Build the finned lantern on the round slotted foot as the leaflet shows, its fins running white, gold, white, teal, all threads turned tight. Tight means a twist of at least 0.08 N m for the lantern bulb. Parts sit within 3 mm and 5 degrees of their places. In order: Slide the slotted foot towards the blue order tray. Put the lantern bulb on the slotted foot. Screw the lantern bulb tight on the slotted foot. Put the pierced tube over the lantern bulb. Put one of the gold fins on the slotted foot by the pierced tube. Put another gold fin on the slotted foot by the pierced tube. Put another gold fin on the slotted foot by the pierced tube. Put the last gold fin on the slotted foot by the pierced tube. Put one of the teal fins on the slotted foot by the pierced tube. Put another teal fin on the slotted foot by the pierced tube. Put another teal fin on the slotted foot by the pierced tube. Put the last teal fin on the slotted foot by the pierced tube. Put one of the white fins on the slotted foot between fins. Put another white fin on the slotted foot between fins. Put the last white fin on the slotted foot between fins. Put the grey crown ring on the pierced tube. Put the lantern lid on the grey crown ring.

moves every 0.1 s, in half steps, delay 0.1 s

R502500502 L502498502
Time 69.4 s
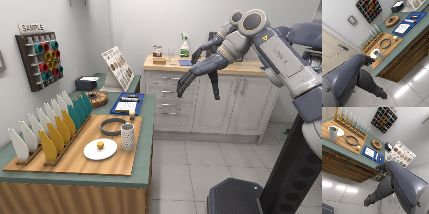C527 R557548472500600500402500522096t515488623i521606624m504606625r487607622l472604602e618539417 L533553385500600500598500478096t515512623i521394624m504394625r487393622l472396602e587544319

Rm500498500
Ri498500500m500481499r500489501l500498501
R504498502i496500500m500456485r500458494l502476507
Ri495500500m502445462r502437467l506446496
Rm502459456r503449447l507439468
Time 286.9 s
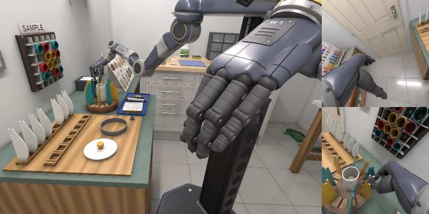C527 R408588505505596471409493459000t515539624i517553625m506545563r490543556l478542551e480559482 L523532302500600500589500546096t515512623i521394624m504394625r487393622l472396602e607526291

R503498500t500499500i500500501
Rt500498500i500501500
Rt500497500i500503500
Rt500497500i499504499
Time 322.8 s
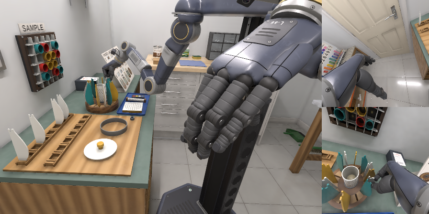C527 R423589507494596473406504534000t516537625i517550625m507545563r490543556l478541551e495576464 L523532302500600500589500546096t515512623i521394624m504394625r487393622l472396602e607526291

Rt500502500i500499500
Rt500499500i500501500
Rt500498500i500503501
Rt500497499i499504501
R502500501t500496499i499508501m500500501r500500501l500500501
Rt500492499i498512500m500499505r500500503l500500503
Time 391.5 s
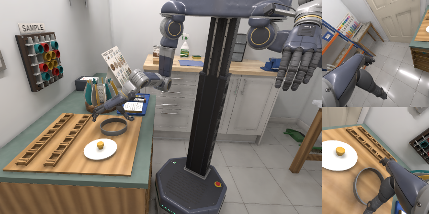C527 R449611425497600499401497487096t515464606i521630607m504631608r488630604l469625584e507584499 L583532367500600500555500583096t515512623i521394624m504394625r487393622l472396602e661526398

R499518503
hold
hold
Rt500501501i500499501m500499501r500499501l501499501
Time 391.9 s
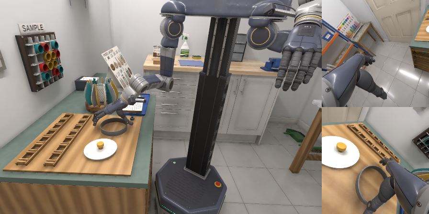C527 R449615425497600499401497487096t515464606i521630607m504631608r487631604l469625583e509584500 L583532367500600500555500583096t515512623i521394624m504394625r487393622l472396602e661526398

Rt500507507i500490508m500491508r500491508l502492509
Rt500512510i500487510m500488510r500488510l502490510
Ri500487510m500488510r500487510l502491509
Rt500509505i500488508m500487508r500487509l501490508
Rt500499500i500491506m500490506
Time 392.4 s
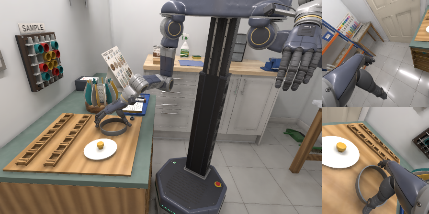C527 R449615425497600499401497487096t515474615i521616618m504618619r488618615l472615594e509584500 L583532367500600500555500583096t515512623i521394624m504394625r487393622l472396602e661526398

Rt500498497i500499499m500501498r500497502l500497503
Rt500500499
Rt500505502i500494502m500497501r500498501l500498502
Rt500507503i500492504r500495503l500494504
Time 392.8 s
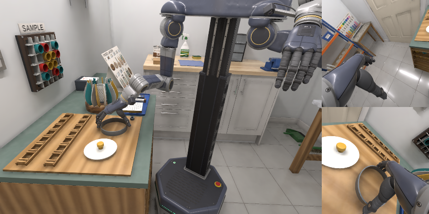C527 R449615425497600499401497487096t515476615i521614619m504616619r488613619l472610598e509584500 L583532367500600500555500583096t515512623i521394624m504394625r487393622l472396602e661526398

Rt500506503i500491504m500494503
Rt500507503i499489504m500495502r500496501
Rt498507503i499488505m500494502r500494502
Rt497508503i499487505
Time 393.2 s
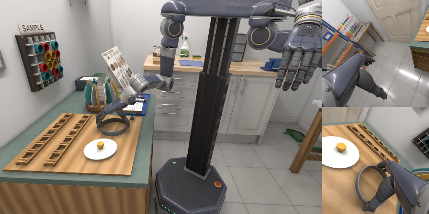C527 R449614425497600499401497487096t517478618i521613620m504614622r487610620l472605602e509584500 L583532367500600500555500583096t515512623i521394624m504394625r487393622l472396602e661526398

Rt497509503r501496501
Rt497511503i500486504m500494501r501495501
hold
Rt497512503i499485504m500493501
hold
R499498503
R499488503i499484505
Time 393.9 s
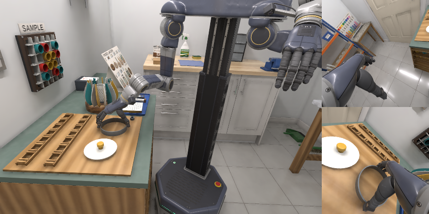C527 R449614425497600499401497487096t516479618i521612620m504613622r487610620l472605602e508584500 L583532367500600500555500583096t515512623i521394624m504394625r487393622l472396602e661526398

R497468508
R492448517
R485430531e476498500
R479418542t496511503
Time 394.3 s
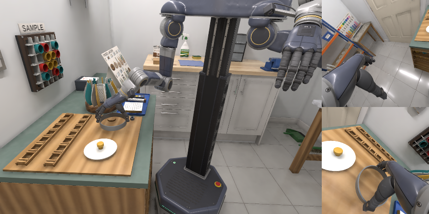C527 R448604429497600499401497487096t516479618i521612621m504613622r487610620l472605602e505584499 L583532366500600500555500583096t515512623i521394624m504394625r487393622l472396602e661526398

R475414548
R474414551
R472416554
R470422560502500499500
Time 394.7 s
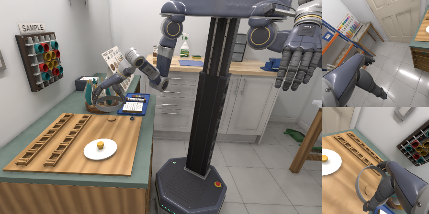C527 R443587438497600499401497487096t515479618i521612621m504613622r487610620l472605602e500583499 L583532367500600500555500583096t515512623i521394624m504394625r487393622l472396602e661526398

R466434570
R462446578t496510502i499483505m501493501r502495501
R457462585
R454476588e493496523
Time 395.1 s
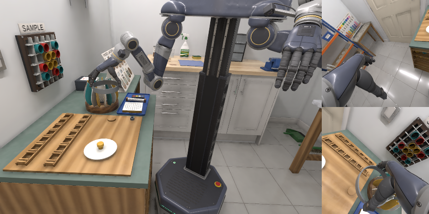C527 R434573456497600499401497487096t515479618i522612621m504613621r488610620l472605602e492581500 L583532367500600500555500583096t515512623i521394624m504394625r487393622l472396602e661526398

R453488591e502498525
R453496591501502502500e507500521
R456502588e505500517
R460504581e501500517
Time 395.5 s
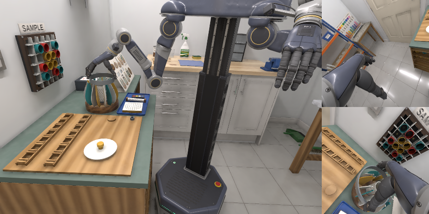C527 R425571474497600500401497488096t515478618i522612621m504613621r488610620l472605602e492581504 L583532367500600500555500583096t515512623i521394624m504394625r487393622l472396602e661526398

R468504565t497509503i499482505m500494501
R476506545
R488506527
R496504511
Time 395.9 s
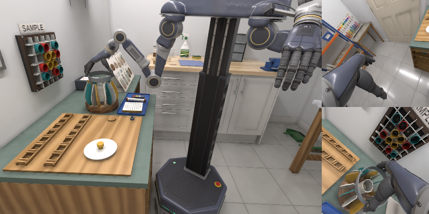C527 R418573486497600500401497488096t514477618i522611621m504613621r488610620l472605602e492581507 L583532367500600500555500583096t515512623i521394624m504394625r487393622l472396602e661526398

R500500504t499510503i498484505r500496501
hold
hold
hold
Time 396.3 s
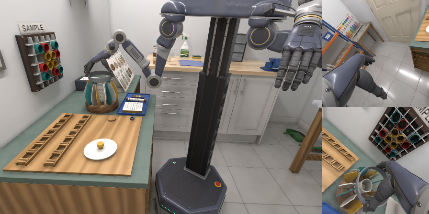C527 R418573487497600500401497488096t515478618i521611621m504613621r487609620l472605602e493581507 L583532367500600500555500583096t515512623i521394624m504394625r487393622l472396602e661526398

R500500500497500499500
R499500498495500498500
R500498500493500499500
R500498500495498498500i499482505
